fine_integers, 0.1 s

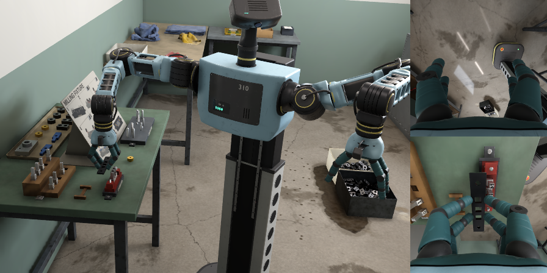R 348 -369 103, 1 0 -100, -50 87 -1, 18, tips 19 -17 129, 19 17 130, -19 17 130, -19 -17 130. L 328 472 318, 0 0 -100, 0 -100 0, 112, tips 19 66 131, 19 -66 131, -19 -66 131, -19 66 131. Base. Camera 1369 649 867, -78 -47 -41, -53 84 5
34785,-36889,10298,-8041,30282,-49,1773,1858,-1739,12926,1857,1655,12992,-1857,1661,13026,-1857,-1733,13012,32847,47208,31823,31410,0,-44,11170,1855,6611,13104,1857,-6616,13100,-1857,-6615,13100,-1857,6614,13101,0,0,0

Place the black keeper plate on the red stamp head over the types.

32158,-35535,9115,-8052,30336,52,323,1858,-110,12214,1857,-1056,11600,-1857,-1164,11573,-1857,1057,11603,32836,47225,31815,31412,-2,-17,11170,1855,6611,13104,1857,-6616,13100,-1857,-6615,13100,-1857,6614,13101,-5,-4,-1
